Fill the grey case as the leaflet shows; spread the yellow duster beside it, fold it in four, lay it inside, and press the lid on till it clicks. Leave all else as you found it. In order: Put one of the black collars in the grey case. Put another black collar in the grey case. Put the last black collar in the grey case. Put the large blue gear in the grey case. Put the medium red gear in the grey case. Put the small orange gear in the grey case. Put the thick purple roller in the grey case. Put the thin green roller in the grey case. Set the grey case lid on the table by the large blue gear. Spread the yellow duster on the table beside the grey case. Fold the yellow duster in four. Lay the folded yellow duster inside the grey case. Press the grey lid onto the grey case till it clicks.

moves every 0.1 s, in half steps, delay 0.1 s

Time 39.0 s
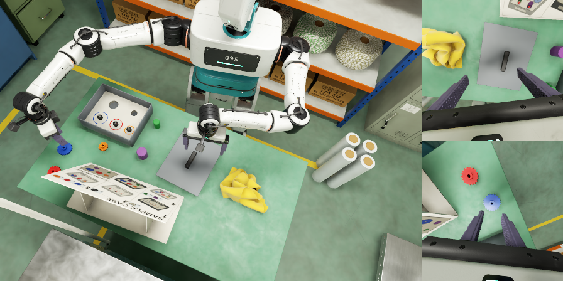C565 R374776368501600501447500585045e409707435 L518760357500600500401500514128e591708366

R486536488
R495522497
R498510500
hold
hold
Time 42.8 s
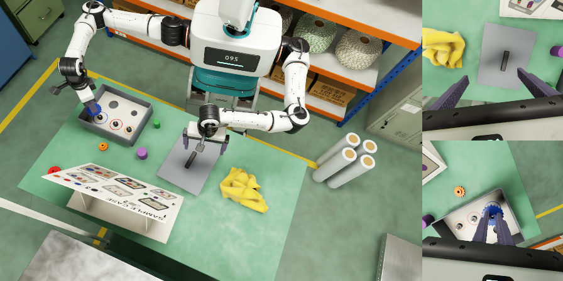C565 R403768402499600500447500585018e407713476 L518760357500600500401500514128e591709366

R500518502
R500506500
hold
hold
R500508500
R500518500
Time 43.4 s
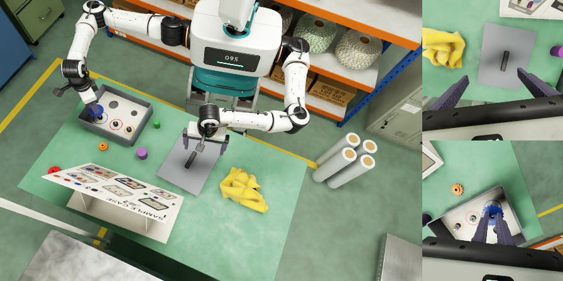C565 R404771403500600500447500585018e407714477 L518760357500600500401500514128e591709366

R500524500
R500524500
R500520502
R500518500
R500520500
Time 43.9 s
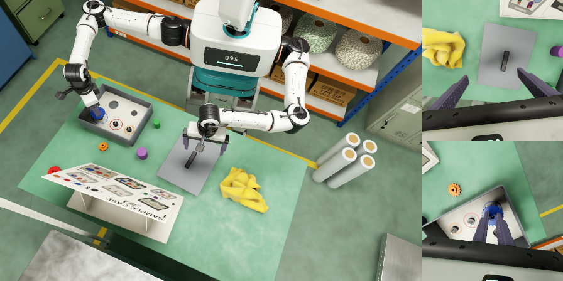C565 R404777403500600500447500585018e408714478 L518760357500600500401500514128e591708366

R500524500
R500524500e502506502
R500518500e502510500
R500510500e500504500
hold
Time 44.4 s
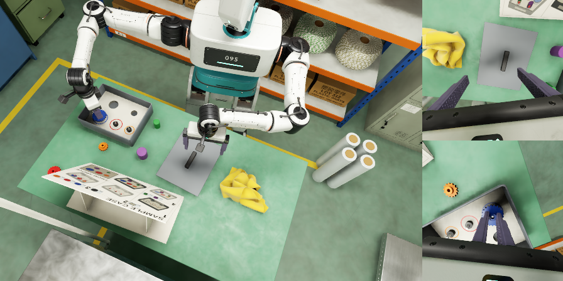C565 R404783403500600500447500585018e408715478 L518760357500600500401500514128e591709366

hold
R500500500500500500513
hold
hold
hold
hold
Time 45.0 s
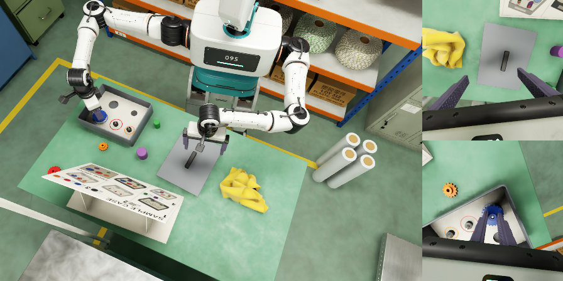C565 R404783403500600500447500585031e408714478 L518760357500600500401500514128e591708366

hold
R500498500
R500488500
R500474498
R495454493
R489442484498498502514
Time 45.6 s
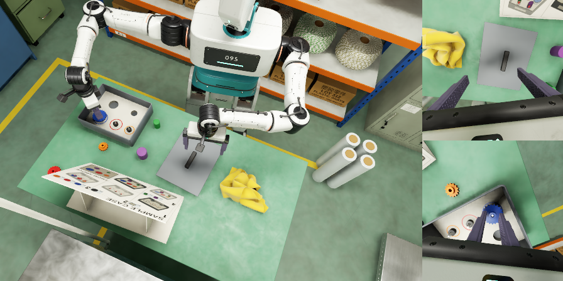C565 R403779402500600500447500585031e408714478 L518760357500600500401500514128e591708366

R477454461497494505500
R462472439495490509500
R451492423494488511500
R447504413492486512500
R445508410492484512500
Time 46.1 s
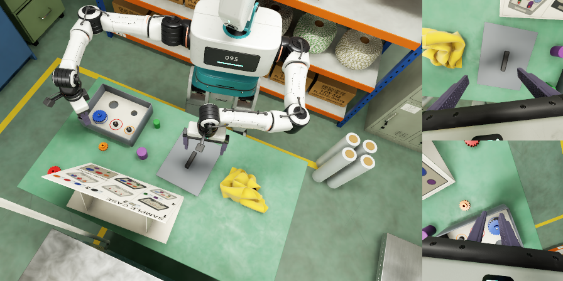C565 R394771387494600495440500580031e406711467 L518760357500600500401500514128e591708366

R443508410490484512500
R445506410488486512500
R444506408488486514500e507488432
R442508408488486514500e511488429
R442506408488486512500
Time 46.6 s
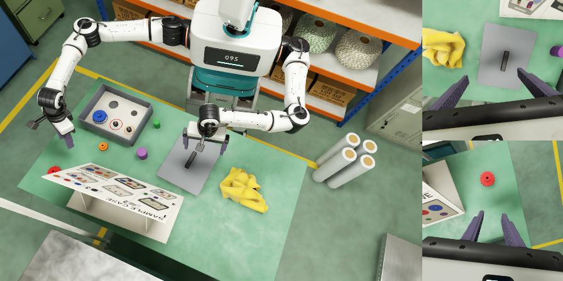C565 R380773362485598485429500571045e406708447 L518760357500600500401500514128e591708366

R445506410488486512500
R447510415488486512500
R459526434491490510500
R472540454493494505500
R484538476495496505500
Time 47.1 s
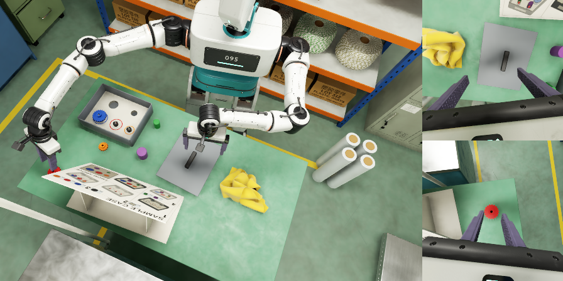C565 R367777341480595475422500562045e413709427 L518760357500600500401500514128e591708366

R493528493
R498516500
hold
hold
hold
R500508500500500500494
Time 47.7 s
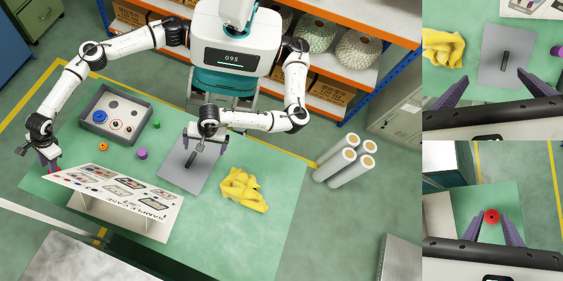C565 R366783339479594473421500561045e414712424 L518760357500600500401500514128e591709366

R500516500
R502526500
R502532500
R502528500
R502520500
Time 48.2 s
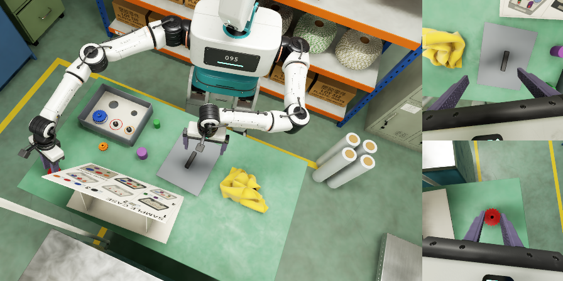C565 R366789339479594473421500561039e414714423 L518760357500600500401500514128e591709366

R500510500
hold
R500500500
R500500500500500500460
hold
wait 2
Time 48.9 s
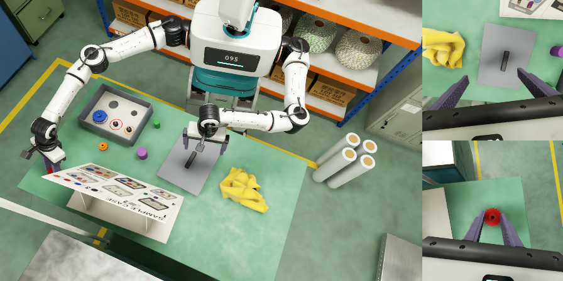C565 R366791339479594473421500561039e415715423 L518760357500600500401500514128e591709366

hold
hold
R500498500
R500486500
R503474504
R517468517500498500500
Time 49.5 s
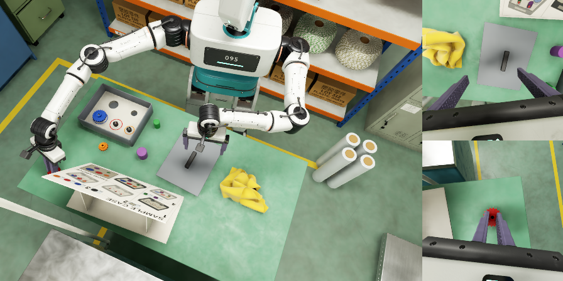C565 R366789339479594473421500561018e414715423 L518760357500600500401500514128e591709366

R534466533
R553466552500496498500
R568466566500494498500
R575466573502492498500
R577466574502492498500
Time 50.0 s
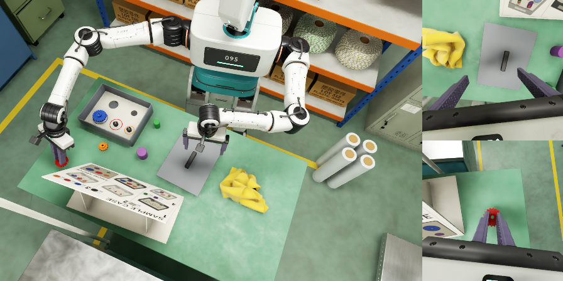C565 R377780350479594472419500559018e407710442 L518760357500600500401500514128e591709366

R577466572502492498500
R575466573502494498500
R575466573502494498500
R575466573502492498500
R575466575502492498500
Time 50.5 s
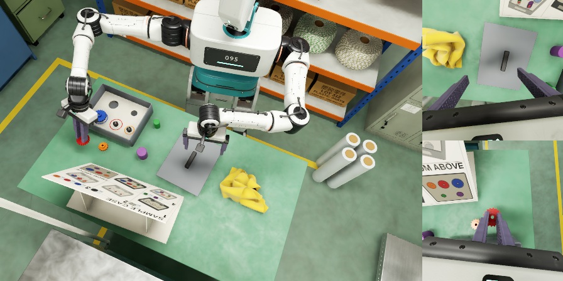C565 R398771370481594470415500553018e406711465 L518760357500600500401500514128e591709366

R575466573502494498500
R572470569504494497500e512516551
R567480564504494497500e511520545
R551508550502494498500e514516536
R532534533
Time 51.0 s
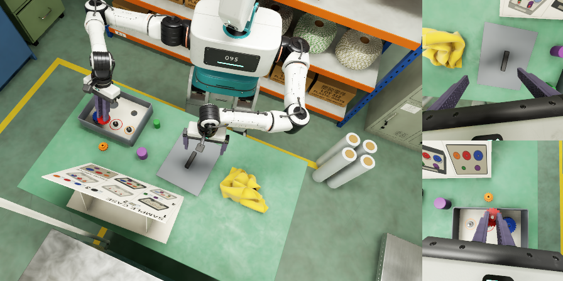C565 R417762390483594469412500548018e409715481 L518760357500600500401500514128e591709366

R517540515
R507534505
R500518500
hold
R500500500
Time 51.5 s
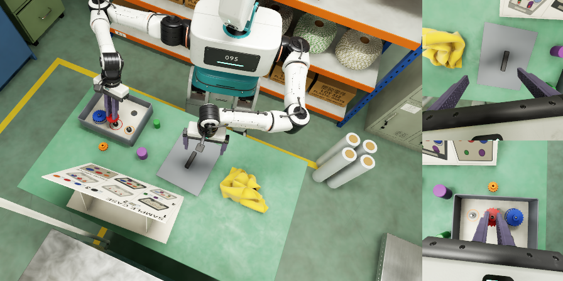C565 R421770394484594470412500547018e410716486 L518760357500600500401500514128e591708366

hold
R500502500
R500508500
R500518500
R500524500
R500524502
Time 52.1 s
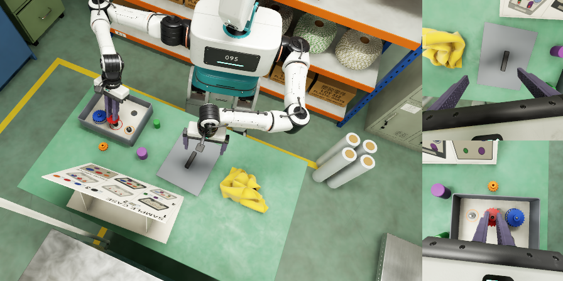C565 R421773394484594470412500547018e410716486 L518760357500600500401500514128e591708366

R500520500
R500518500
R500520500
R500524500
R500524500
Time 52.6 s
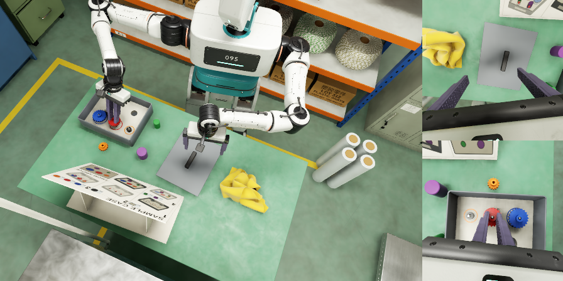C565 R421779394484594470412500547018e411716487 L518760357500600500401500514128e591708366

R500518500
R500510500
hold
hold
R500500500500500500513
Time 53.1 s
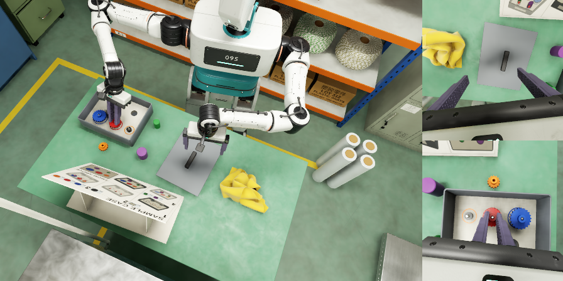C565 R421782394484594470412500547018e410715487 L518760357500600500401500514128e591708366

hold
hold
hold
R500498500
R500488500
R500476500e501508496
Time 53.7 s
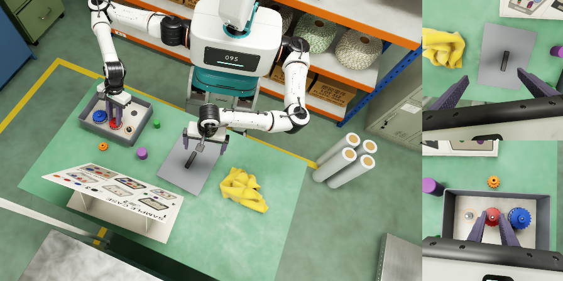C565 R421782394484594470412500547031e410715487 L518760357500600500401500514128e591708366

R497458496502500500500e497506492
R494444487506502497514e490500473
R485450468511506494500
R477466449519510491500
R471486436522514486500
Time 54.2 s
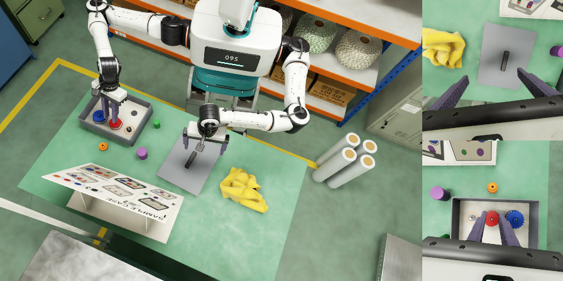C565 R420771391486595474413500549039e408715480 L518760357500600500401500514128e591708366

R470500430524514484500
R470512432522514484500
R473526438520514487500
R479544457513510492500
R486558476508504497500
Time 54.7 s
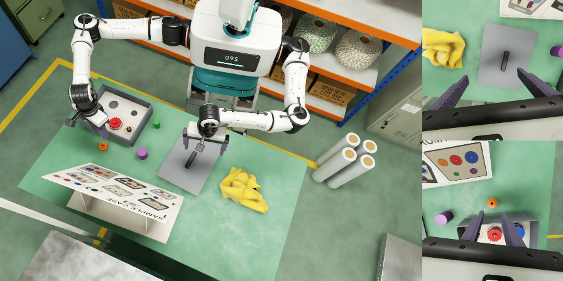C565 R412772373498600497420500560045e406708450 L518760357500600500401500514128e591708366

R492550491502502500500
R497532496
R498514500
hold
hold
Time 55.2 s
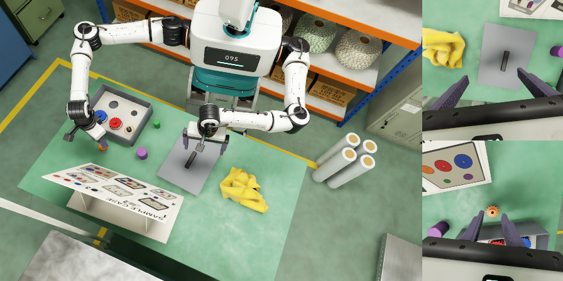C565 R411782370500600500421500561045e407709444 L518760357500600500401500514128e591708366

R500500500
R500502500500500500494
R500508500
R500518500
R502530500
R502538500
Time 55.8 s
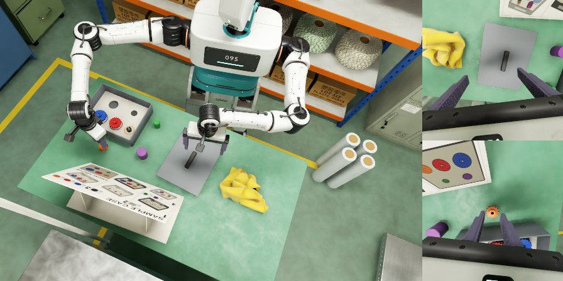C565 R411784370500600500421500561039e407710444 L518760357500600500401500514128e591708366

R500532500
R500522500
R500510500
hold
hold
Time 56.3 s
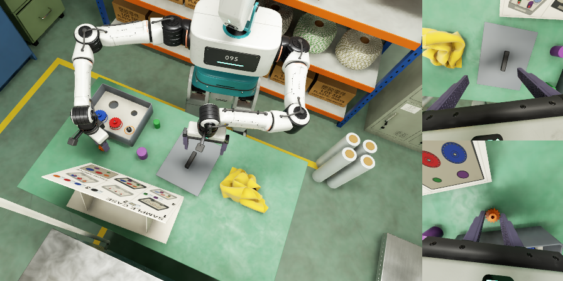C565 R411791370500600500421500561039e407711443 L518760357500600500401500514128e591708366

R500500500500500500460
hold
hold
hold
hold
hold
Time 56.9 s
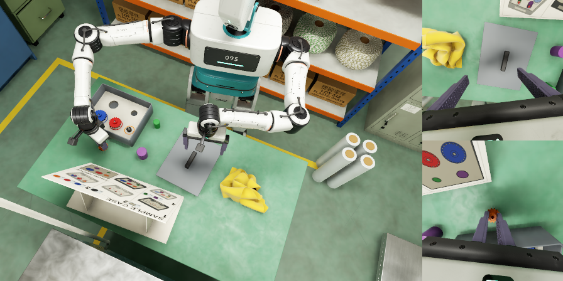C565 R411791370500600500421500561019e407711443 L518760357500600500401500514128e591708366

R500498500
R500486500
R500470500
R500446500
R502426500
R509418507500498500500
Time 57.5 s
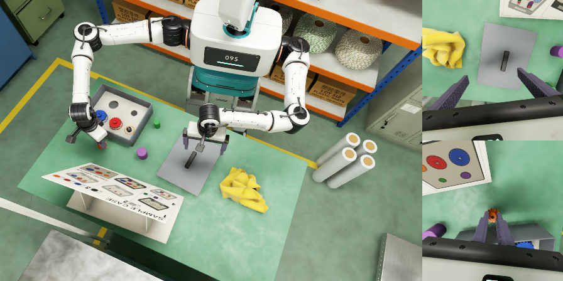C565 R411785370500600500421500561019e407710444 L518760357500600500401500514128e591708366

R521422517500496500500e500480510
R546440533502492500500
R569460547502486498500
R581480558502484498500
R585494559502484498500
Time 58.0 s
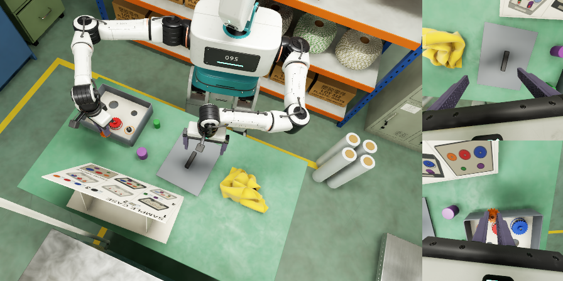C565 R420767376499600500417500556019e406707450 L518760357500600500401500514128e591708366

R573508551502486500500
R553518540502490498500
R530528521
R512530508502498498500
R502518502
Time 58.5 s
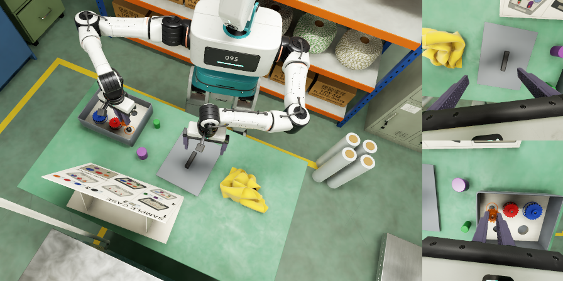C565 R437769389500600500412500547019e405709457 L518760357500600500401500514128e591708366

hold
hold
R500510500
R500520498
R500524500
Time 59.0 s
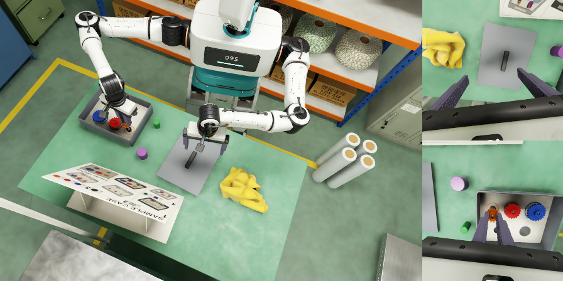C565 R437772389500600500412500547019e405709457 L518760357500600500401500514128e591708366

R500524500
R500520500
R500518500498500500500
R500520500
R500524500
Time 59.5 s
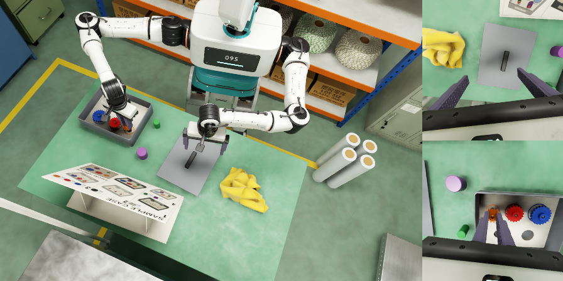C565 R437778389500600500412500547019e405710457 L518760357500600500401500514128e591708366

R500524500
R500520500
R500510500
hold
hold
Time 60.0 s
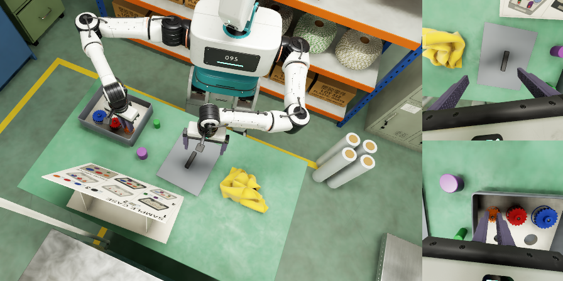C565 R437783389500600500412500547019e405711457 L518760357500600500401500514128e591708366

R500500500500500500513
hold
hold
hold
hold
hold
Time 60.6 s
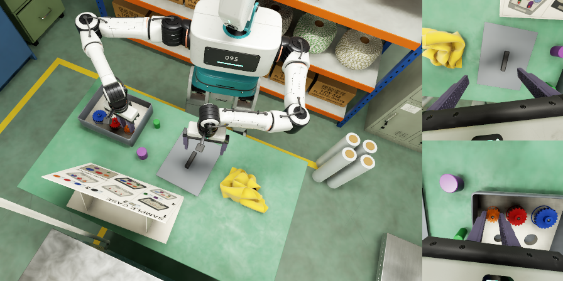C565 R437783389500600500412500547032e405711457 L518760357500600500401500514128e591708366

R500494500
R500484500
R502468498
R503450493500498500500
R513444480502492500536
R524450460502486500500e505476446
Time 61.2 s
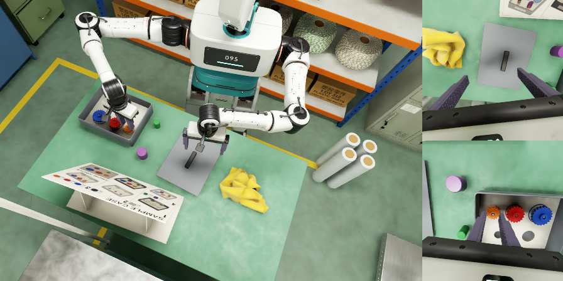C565 R437776388500600500411500546032e405710457 L518760357500600500401500514128e591708366

R537466439500478500500
R542482426500474500500
R546494423500472500500
R546496423498472500500
R538508437498476500500
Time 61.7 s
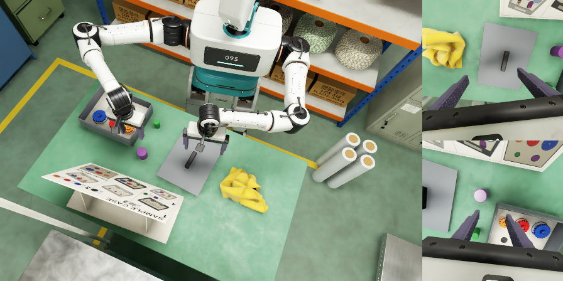C565 R447768372500600501404500527068e409704436 L518760357500600500401500514128e591708366

R525528457500484500500
R514536475498492500500
R504532489
R500520498
R500508500500500500500
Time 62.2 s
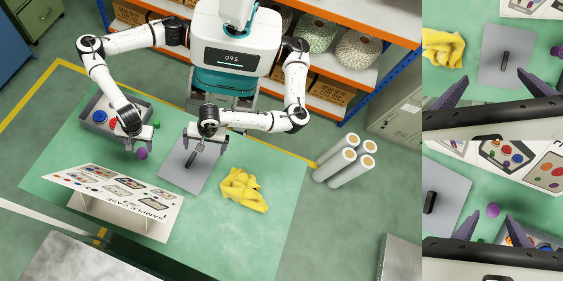C565 R454774361500600500401500514068e414705425 L518760357500600500401500514128e591708366

hold
hold
hold
R500510500500500500494
R500524500e500500500
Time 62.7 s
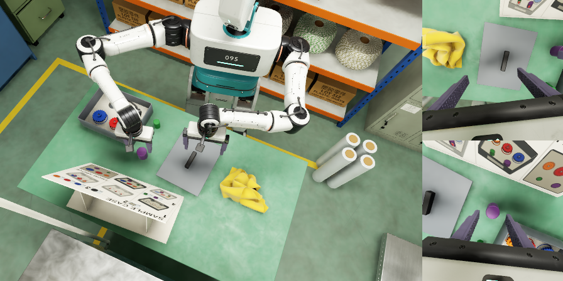C565 R454776361500600500401500514068e414706425 L518760357500600500401500514128e591708366

R498542502
R500550500
R500544500
R500528500
R500512500
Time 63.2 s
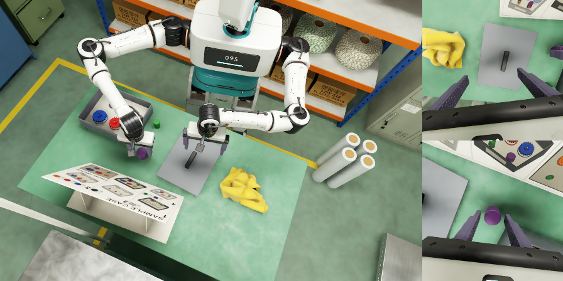C565 R454787361500600501401500514062e414708424 L518760357500600500401500514128e591708366

R500504500
R500500500
R500500500500500500460
R500498500500500500460
R500500500500500500460
R500500500498500500460
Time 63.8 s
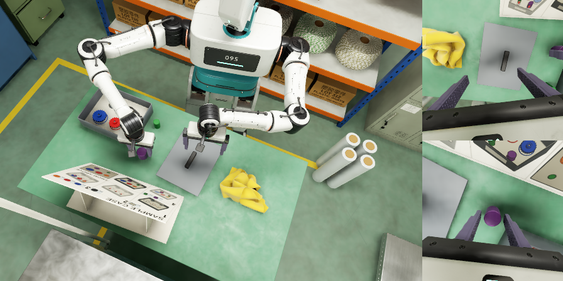C565 R454787362500600501401500514047e414709424 L518760357500600500401500514128e591708366

R500500500500500500460
hold
R500498500
R500486500
R500470500
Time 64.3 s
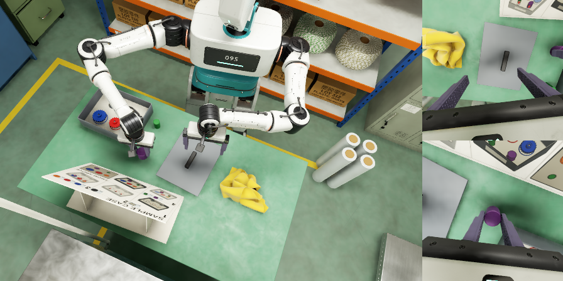C565 R454787362500600501401500514041e414709424 L518760357500600500401500514128e591708366

R500446500
R498426502
R493416509500504500500
R486420525500508500500
R468444550500516500500
